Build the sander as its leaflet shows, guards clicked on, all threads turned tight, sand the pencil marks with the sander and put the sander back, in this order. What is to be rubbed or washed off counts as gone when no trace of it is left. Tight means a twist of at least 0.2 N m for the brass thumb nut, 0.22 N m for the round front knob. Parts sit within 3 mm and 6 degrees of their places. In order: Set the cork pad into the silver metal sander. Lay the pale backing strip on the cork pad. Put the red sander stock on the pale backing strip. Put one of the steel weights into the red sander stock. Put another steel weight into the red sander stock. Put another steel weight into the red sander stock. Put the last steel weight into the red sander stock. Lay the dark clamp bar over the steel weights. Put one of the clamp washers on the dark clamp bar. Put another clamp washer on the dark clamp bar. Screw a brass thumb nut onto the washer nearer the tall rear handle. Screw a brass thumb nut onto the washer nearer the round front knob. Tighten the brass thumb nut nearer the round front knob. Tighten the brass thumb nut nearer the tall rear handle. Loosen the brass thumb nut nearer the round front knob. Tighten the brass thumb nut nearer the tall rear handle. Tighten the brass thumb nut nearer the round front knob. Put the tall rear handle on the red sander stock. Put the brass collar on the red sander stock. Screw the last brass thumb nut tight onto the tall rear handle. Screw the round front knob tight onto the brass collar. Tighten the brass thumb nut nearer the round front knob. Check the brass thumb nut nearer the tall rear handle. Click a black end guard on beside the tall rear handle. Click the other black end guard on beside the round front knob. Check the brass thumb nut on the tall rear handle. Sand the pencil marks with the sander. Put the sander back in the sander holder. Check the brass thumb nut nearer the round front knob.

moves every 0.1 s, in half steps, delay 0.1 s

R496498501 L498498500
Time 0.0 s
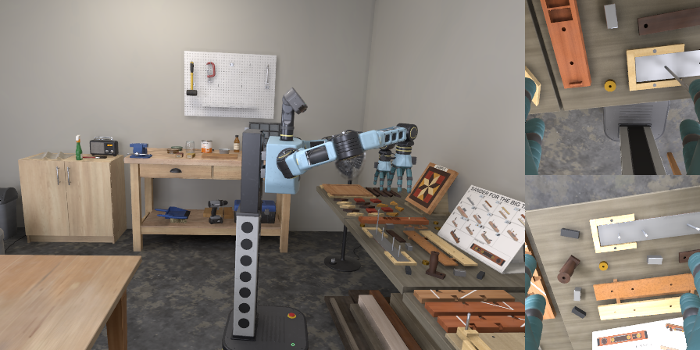C512 R645583616500600500506500600112t519434631i519566631m481566631r481434631e579540579 L660607713500600500495500400111t519566631i519434631m481434631r481566631e603562763

R479496499
R454490497
R418482493
R386476489
R365472488
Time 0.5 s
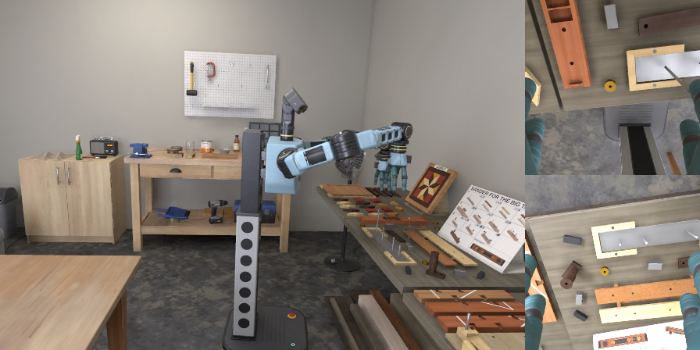C512 R635581615501600500505500600112t519434631i519566631m481566631r481434631e573540572 L661607713500600500495500400111t519566631i519434631m481434631r481566631e603562763

R361472487
R376474489
R401480491
R433486496
hold
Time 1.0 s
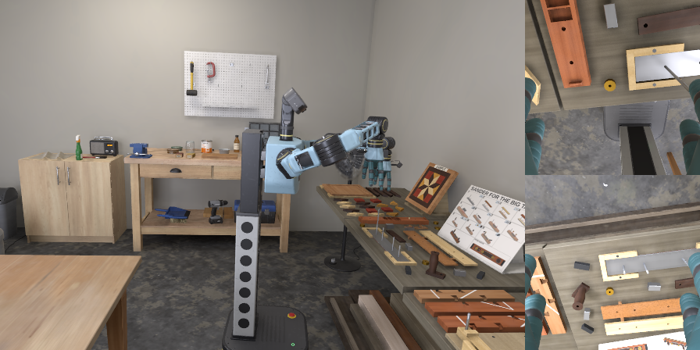C512 R613577613501600500505500600112t519434631i519566631m481566631r481434631e559543563 L660607713500600500495500400111t519566631i519434631m481434631r481566631e603562763

R484496500
hold
hold
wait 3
R495498503
hold
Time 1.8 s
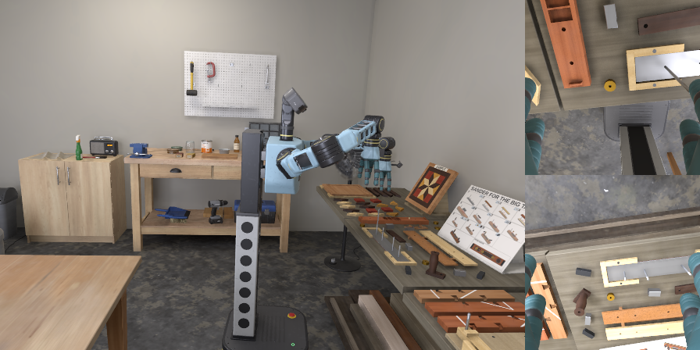C512 R611577613500600500505500600112t519434631i519566631m481566631r481434631e558543562 L661607713500600500495500400111t519566631i519434631m481434631r481566631e603562763

hold
R496498501
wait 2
B501500499
B505498491
B513495477
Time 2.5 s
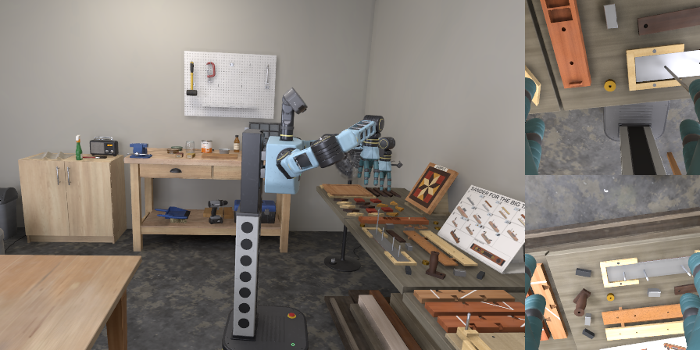C512 R611576613500600500506500600112t519434631i519566631m481566631r481434631e558543561 L661607713500600500494500400111t519566631i519434631m481434631r481566631e604562762

B522492460
B530489447
B536487436
B539485430
B541484426
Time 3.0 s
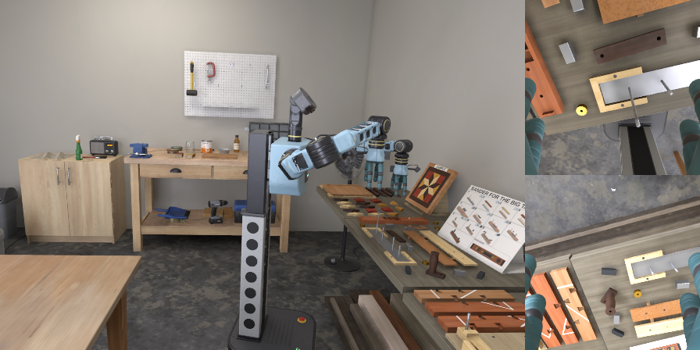C512 R612577591500600500523500597112t519434631i519566631m481566631r481434631e549543549 L678607681500600500477500403111t519566631i519434631m481434631r481566631e633562736

B540484427
B538485431
B533487440
B527490452
B519493466
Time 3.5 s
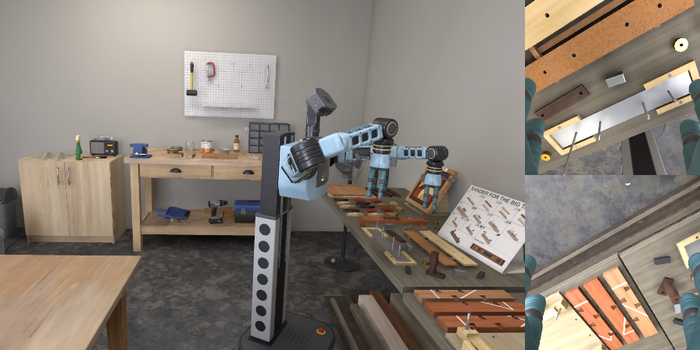C512 R605577561500600500546500589112t519434631i519566631m481566631r481434631e535543536 L692607632500600501454500411111t519566631i519434631m481434631r481566631e660562699

L496498509 B510497482
hold
hold
hold
hold
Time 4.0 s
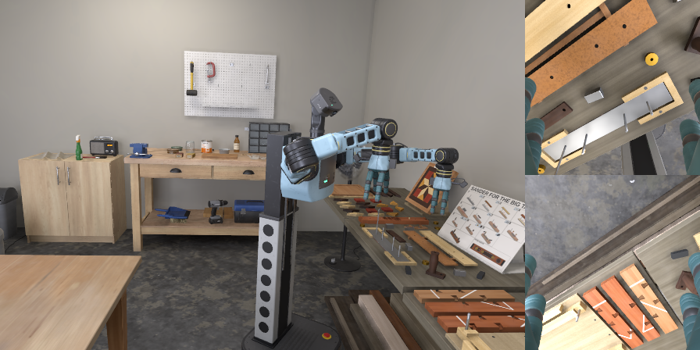C512 R603576557500600500550500587112t519434631i519566631m481566631r481434631e533543534 L692607624500600500450500413111t519566631i519434631m481434631r481566631e663562694

hold
hold
hold
hold
hold
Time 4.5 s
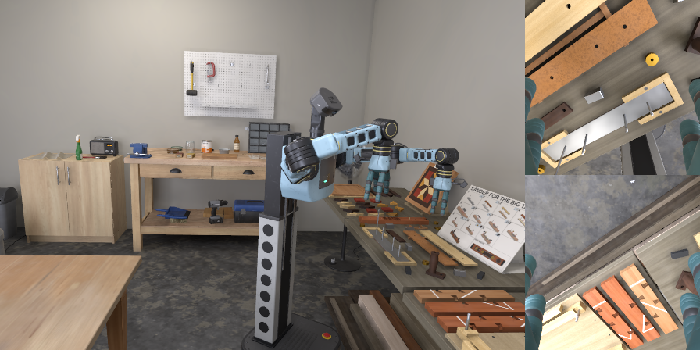C512 R603577556500600500550500587112t519434631i519566631m481566631r481434631e533543534 L693607623500600500450500413111t519566631i519434631m481434631r481566631e663562694

hold
L499504504500504500500t500499500i500501500m500501500r500499500
L503526520500522500500t500488500i500512500m500512500r500488500
L510556541500546500500
L516594566500576500500t500489500i500511500m500511500r500489500
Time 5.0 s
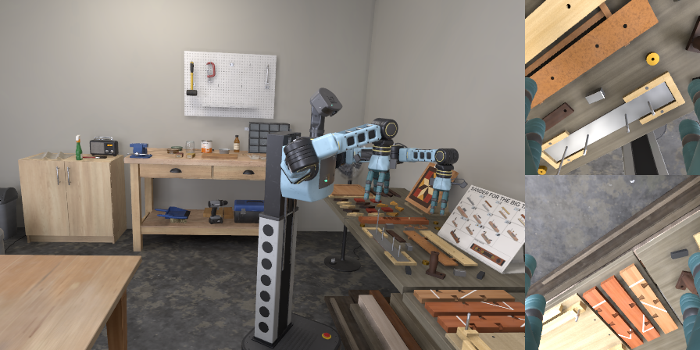C512 R603577556500600500550500587112t519434631i519566631m481566631r481434631e533543534 L693609625500600500445500416104t519560632i519439632m481439632r481561632e664564696

L523622583500598500500t500489499i500511499m500511499r500489499
L525636593500608500500t500489500i500511500m500511500r500489500
L525636593500608500500t500489500i500511500m500511500r500489500e491546572
L519614578500592500500t500496500
L513586561500572500500t500486499i500522498m500522498r500478498
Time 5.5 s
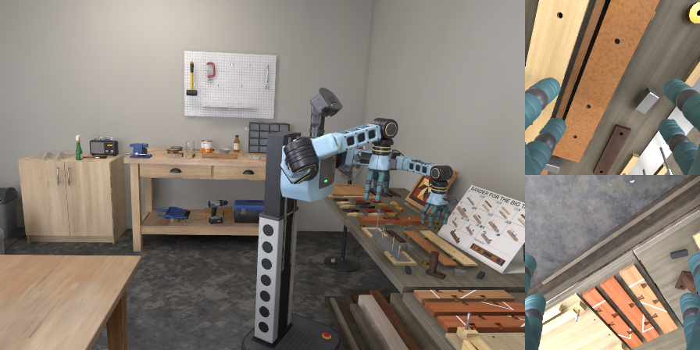C512 R603577557500600500550500587112t519434631i519566631m481566631r481434631e533543534 L698633640500600500406500467071t519543631i519455631m481455631r481545631e663574710

L507552537500544500500t500495500i500507500m500507500r500493500
Lt500484499i500522497m500522497r500478497
L500508508t500505500i500492500m500492500r500508500
hold
hold
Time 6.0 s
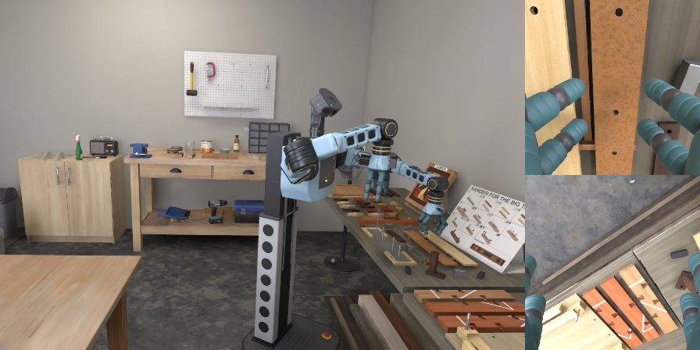C512 R603577557500600500550500587112t519434631i519566631m481566631r481434631e533543535 L699642647500600500400500492048t519534631i519469631m481469631r481531631e662576713

hold
Lt500502500
hold
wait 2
L494524501500502500500
L492550500
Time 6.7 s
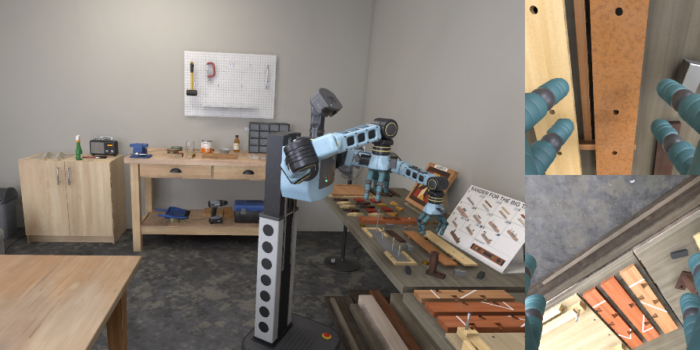C512 R603577557500600500550500587112t519434631i519566631m481566631r481434631e533543535 L699642647500600500400500492065t519541631i519459631m481459631r481541631e662576713

L490572500
L490578500498502500500
L492572500
L496558501
L496538501
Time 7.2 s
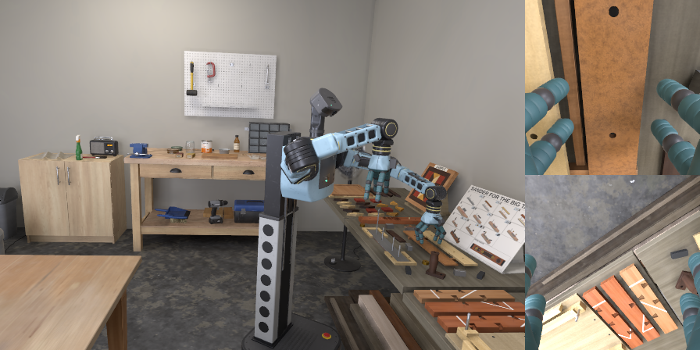C512 R603577557500600500550500587112t519434631i519566631m481566631r481434631e533543535 L698655646499600500400499493066t519541631i519459631m481459631r481541631e662582711

hold
hold
hold
hold
Lt500494500i500506500m500506500r500494500
Lt500488500i500512500m500512500r500488500
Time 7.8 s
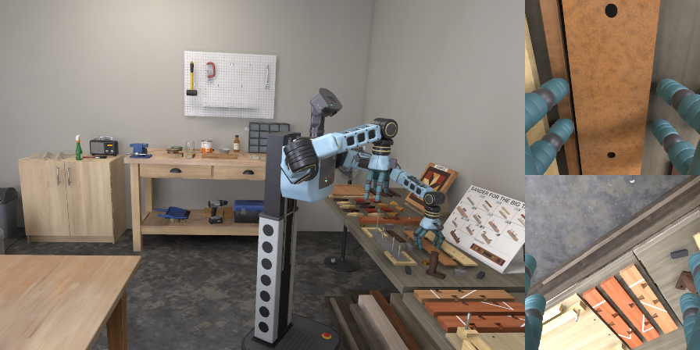C512 R603577557500600500550500587112t519434631i519566631m481566631r481434631e533543535 L698659646500600500400500493065t519541631i519459631m481459631r481541631e661583711

Lt500488500i500512500m500512500r500488500
Li500512500m500512500r500488500
Lt500491499i500515498m500515498r500486498
Lt500481495i500531491m500531491r500471491
Lt500472491i500543483m500542483r500459483
Lr500459484
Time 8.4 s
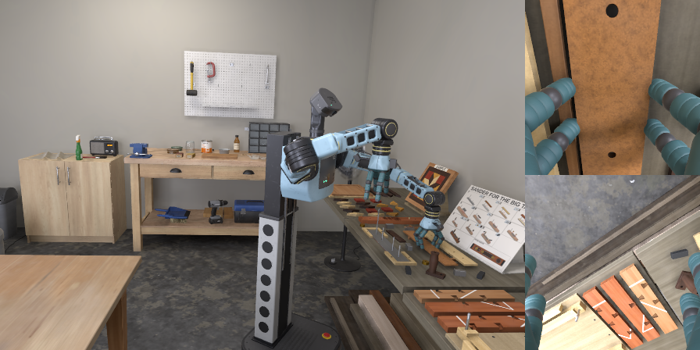C512 R603577557500600500550500587112t519434631i519566631m481566631r481434631e533543535 L698659646500600500400500493051t519533631i519465631m481466631r481533631e661583711

hold
Lt500474492
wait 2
L498492500
L498482500
L498468500
L496456499
L478442495e503472512
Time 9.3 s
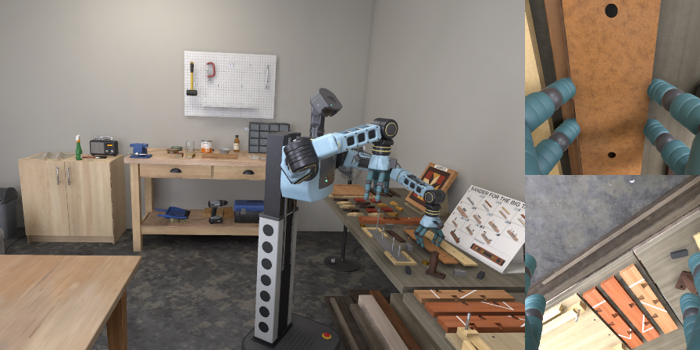C512 R603577557500600500550500587112t519434631i519566631m481566631r481434631e533543535 L698655646500600499400500493051t519533631i519465631m481466631r481533631e662582712

L456428490
L435412485
L417400481
L408392479
L408392479
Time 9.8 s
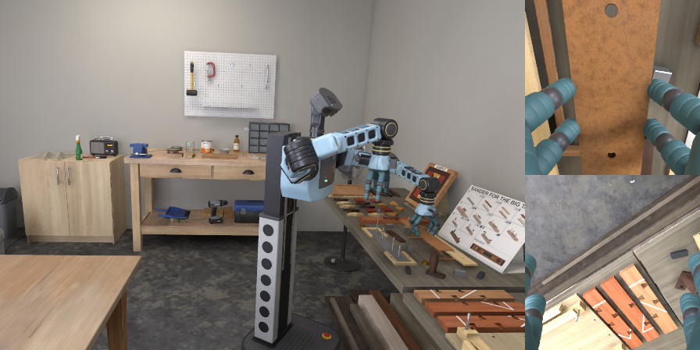C512 R603577557500600500550500587112t519434631i519566631m481566631r481434631e533543534 L686638643501600499400501493051t519533631i519465631m481466631r481533631e662575716

L420404483
L437426487
L459452492
Le502486493
hold
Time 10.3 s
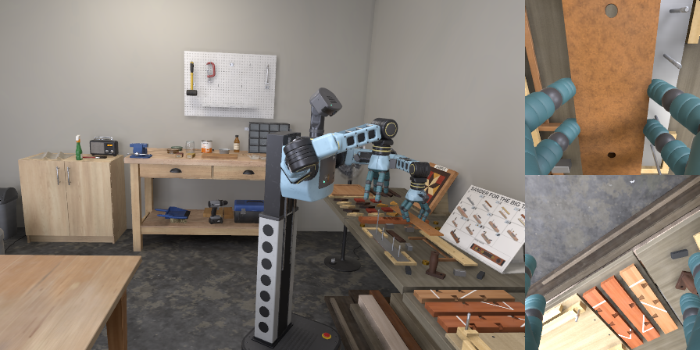C512 R603577557500600500550500587112t519434631i519566631m481566631r481434631e533543534 L674624640500600499400500493051t519533631i519465631m481466631r481533631e662571716

hold
hold
hold
L477498514
L455500528
L436500541
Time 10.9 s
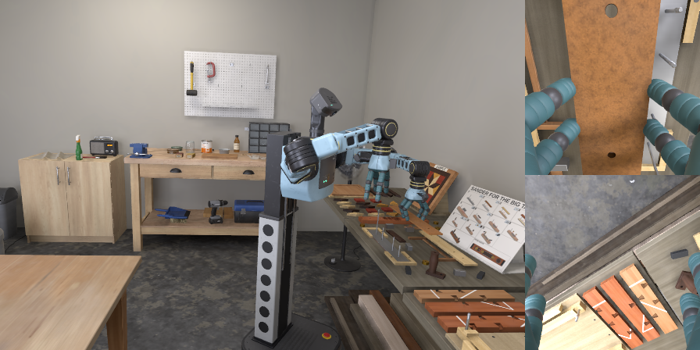C512 R603577556500600500550500587112t519434631i519566631m481566631r481434631e533543534 L673624641500600500400500493051t519533631i519465631m481466631r481533631e662570718

L428502549
L424502550
L426502549
L431504544
L441506537
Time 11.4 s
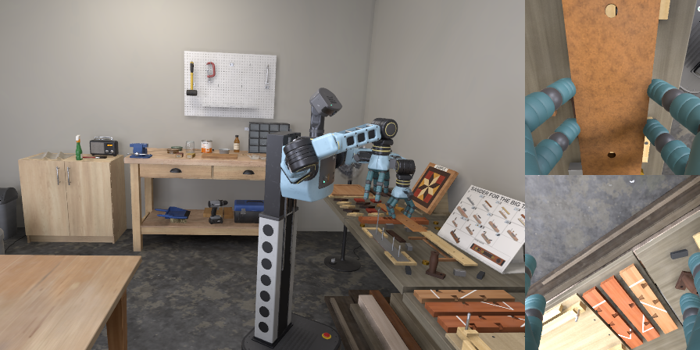C512 R603577557500600500550500587112t519434631i519566631m481566631r481434631e533543534 L659625650501600499400501493051t519533631i519465631m481466631r481533631e659571728

L459506527
hold
hold
hold
hold
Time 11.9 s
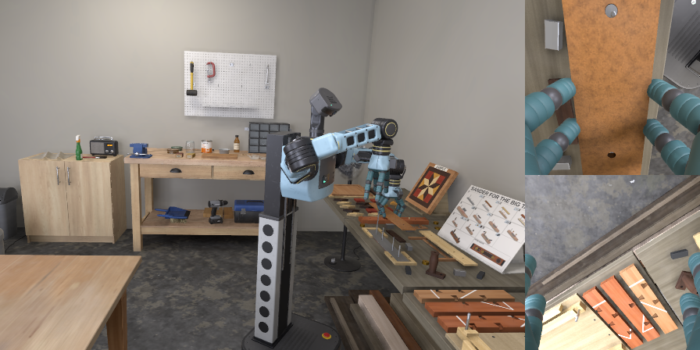C512 R603577557500600500550500587112t519434631i519566631m481566631r481434631e533543534 L653626654500600500400500493051t519533631i519465631m481466631r481533631e657571731

hold
L498502500
L498506500500502500500
L498510500
L498512500
L499512502
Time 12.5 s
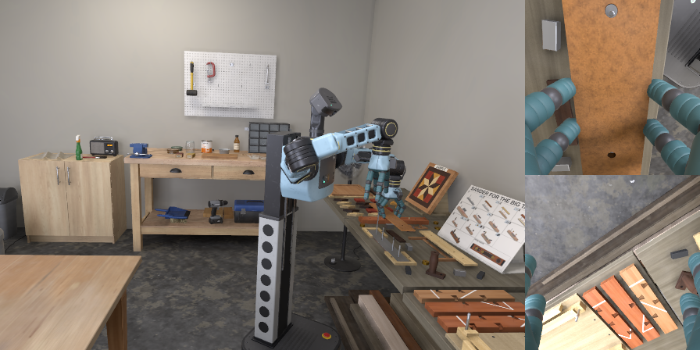C512 R603577557500600500550500587112t519434631i519566631m481566631r481434631e533543534 L653627654500600500400500494051t519533631i519465631m481466631r481533631e657571730

L499512502
hold
hold
hold
L498500500
hold
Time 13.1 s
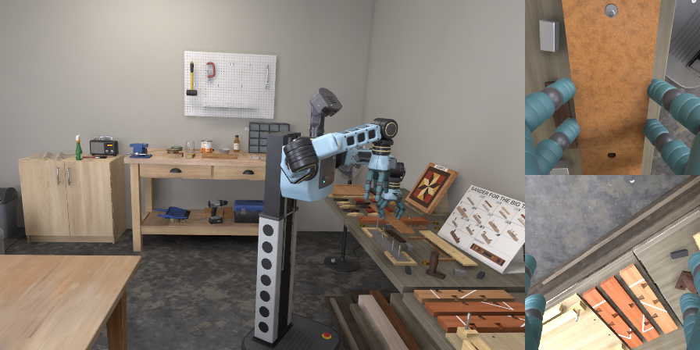C512 R603577557500600500550500587112t519434631i519566631m481566631r481434631e533543534 L653629654500600500400500494051t519533631i519465631m481466631r481533631e657572730

hold
L499520502
L499542502e501508494
L499560502
L498566500
L499562502
L499554502
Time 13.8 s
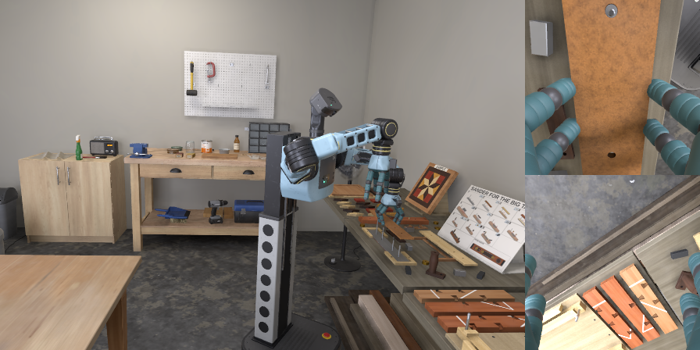C512 R603577557500600500550500587112t519434631i519566631m481566631r481434631e533543535 L653638654500600500400500494051t519533631i519465631m481466631r481533631e657575730

L499538502
L498520500
hold
hold
hold
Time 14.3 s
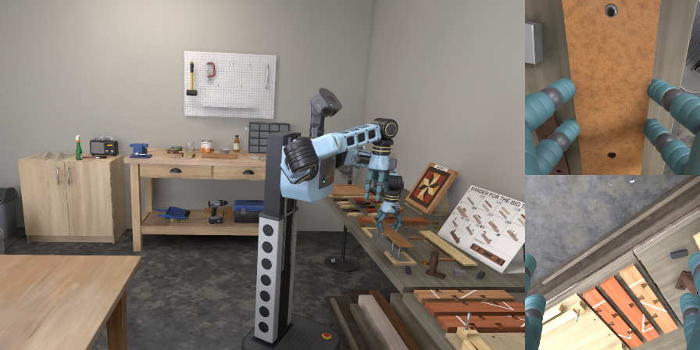C512 R603577557500600500550500587112t519434631i519566631m481566631r481434631e533543535 L653644654500600500400500494051t519533631i519465631m481466631r481533631e657577729

hold
L499504502
L499508502
L499512502500498500500
L498512500
L498514500
L498514500
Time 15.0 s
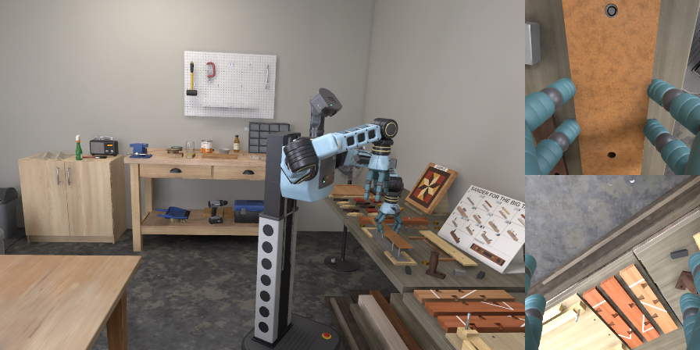C512 R603577557500600500550500587112t519434631i519566631m481566631r481434631e533543535 L653646654500600500400500493051t519533631i519465631m481466631r481533631e657578729

L498514500
L498512500
L499512502
L499514502
L499514502
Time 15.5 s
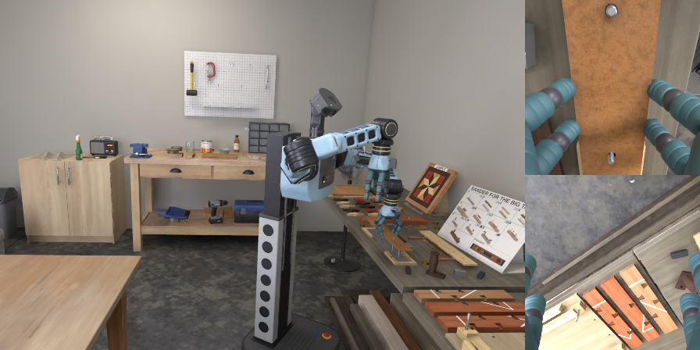C512 R603577557500600500550500587112t519434631i519566631m481566631r481434631e533543535 L653649654500600500400500493051t519533631i519465631m481466631r481533631e657579729

L498514500
L498514500
L498514500
L500514502
L500514502
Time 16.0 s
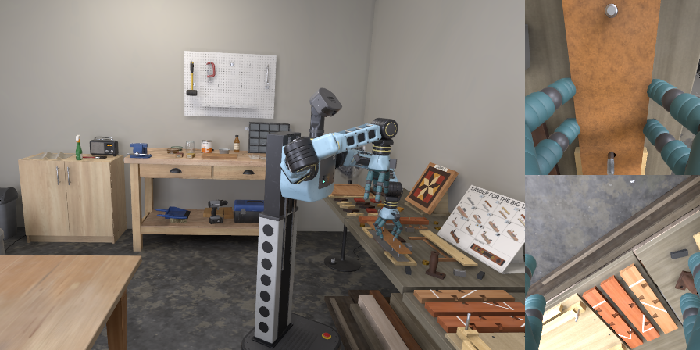C512 R603577557500600500550500587112t519434631i519566631m481566631r481434631e533543535 L653652654500600500400500493051t519533631i519465631m481466631r481533631e657580729

L499514502
L498514500
L498514500
L498512500
L498512500
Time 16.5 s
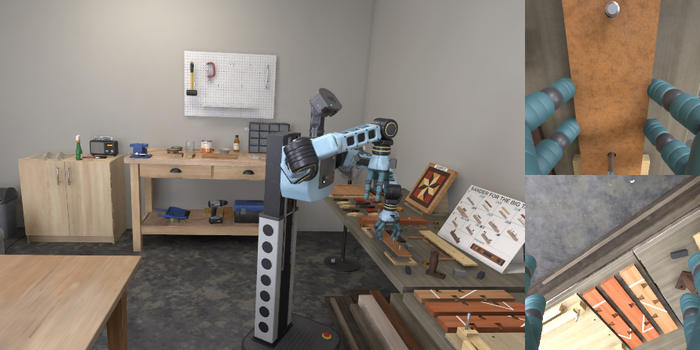C512 R603577557500600500550500587112t519434631i519566631m481566631r481434631e533543535 L653655654500600500400500493051t519533631i519465631m481466631r481533631e657581728

L498512500
L499514502
L499514502
L499514502
L498514500
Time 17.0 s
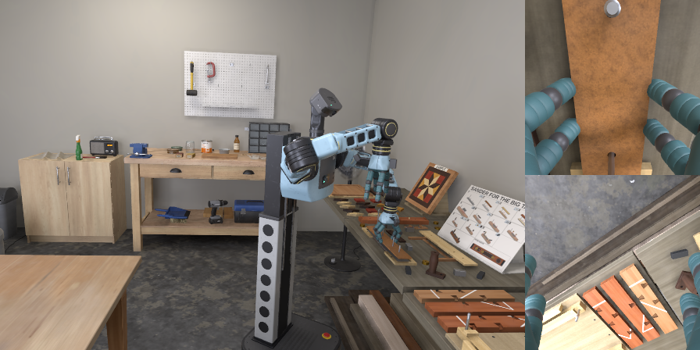C512 R603577557500600500550500587112t519434631i519566631m481566631r481434631e533543535 L653658654500600500400500493051t519533631i519465631m481466631r481533631e657582728

L498514500
L498514500
L500514502
L500512502
L499508502
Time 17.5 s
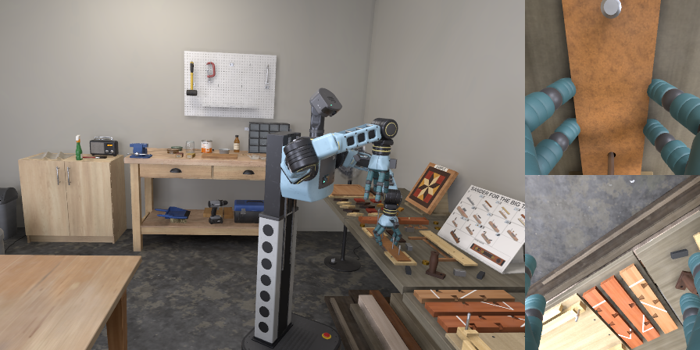C512 R603577557500600500550500587112t519434631i519566631m481566631r481434631e533543535 L653661654500600500400500493051t519533631i519465631m481466631r481533631e657583727

L498498500
hold
hold
hold
hold
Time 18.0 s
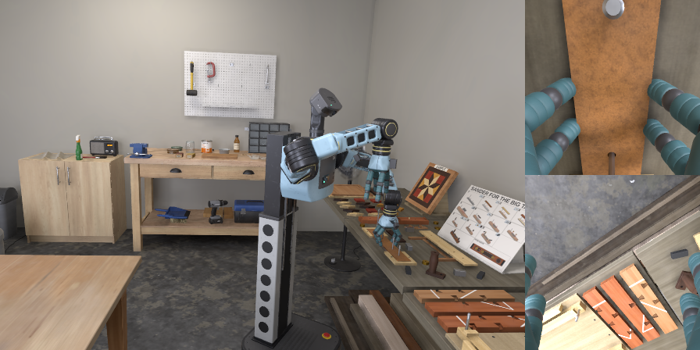C512 R603577557500600500550500587112t519434631i519566631m481566631r481434631e533543535 L653661654500600500400500493051t519533631i519466631m481466631r481533631e657583727

hold
L499500502
L499502502
L499506502500502500500
hold
L498500500500500500500
Lt500475493i500541483
hold
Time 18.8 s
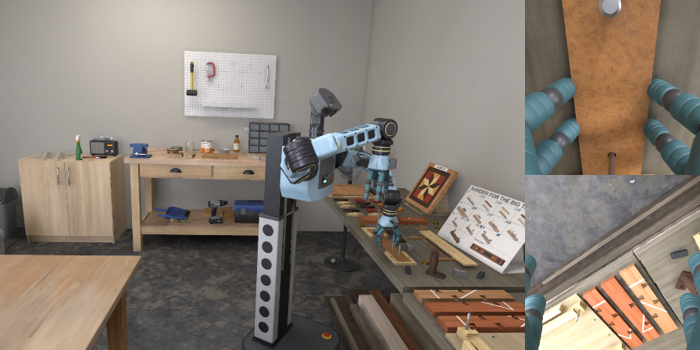C512 R603577557500600500550500587112t519434631i519566631m481566631r481434631e533543535 L653661654500600500400500494051t519533631i519466631m481466631r481533631e657584727

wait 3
Lt500477494i500538486m500538486r500464487
Lt500489498i500518496m500518496r500483496
Lt500501500i500499500m500499500r500501500
Lt500503500i500497500m500497500r500502500
Lt500504500i500496500m500496500r500504500
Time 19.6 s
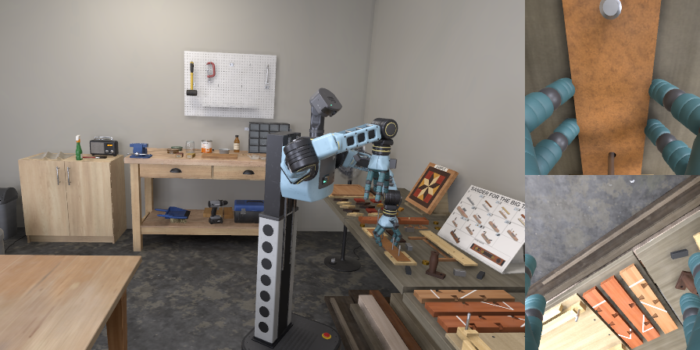C512 R603577557500600500550500587112t519434631i519566631m481566631r481434631e533543535 L653661654500600500400500493055t519535631i519463631m481464631r481535631e657584727

Lt500509500i500492500m500492500r500509500
Li500492500m500491500r500509500
Lt500505500i500495500m500491500r500506500
L499498502i500499500m500495500r500502500
Lm500500499
